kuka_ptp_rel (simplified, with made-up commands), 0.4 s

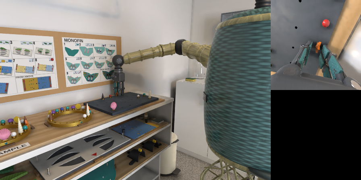R joints 122 70 50 101 99 78 -33, 693 -527 872, 0 1 -100, 85 -52 0, 33. Torso joints 565. Base. Camera 332 661 1162, 19 -96 -21, -98 -20 0

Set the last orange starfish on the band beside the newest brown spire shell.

PTP_REL {A1 0.00, A2 0.00, A3 0.00, A4 0.07, A5 0.04, A6 0.00, A7 0.07}
GRIP(0.4)
